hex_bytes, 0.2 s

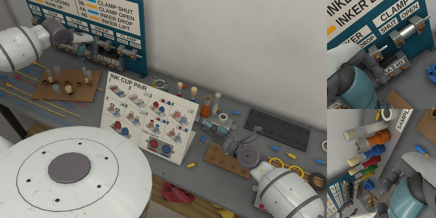R 146 869 610, -82 -26 51, 5 86 50, 11, tips 24 36 133, 26 80 136, 9 55 93. L -356 889 989, 0 100 0, -47 0 -88, 35, tips 21 -31 153, 34 -85 155, 9 -86 154. Base. Camera 1059, 0 80 61, 100 -1 0

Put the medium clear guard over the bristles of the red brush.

800800800800800800E7880080080080080080080080080067E8319A38107F0811B45800800800800800800800800800800800800
